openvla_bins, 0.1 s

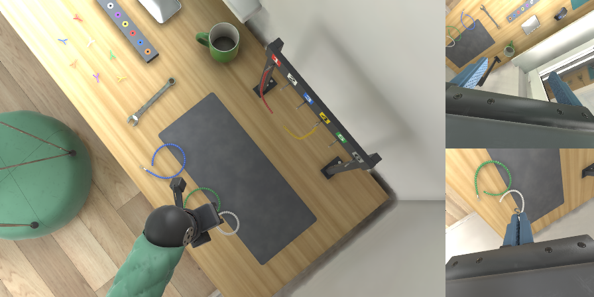R -28 163 1023, 34 8 94, 84 -46 -27, 3. L -126 -399 659, 0 11 99, 11 -99 11, 110. Camera 1200, 0 -11 -99

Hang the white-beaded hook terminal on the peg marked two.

129 122 118 139 129 136 10 128 128 128 128 128 128 255
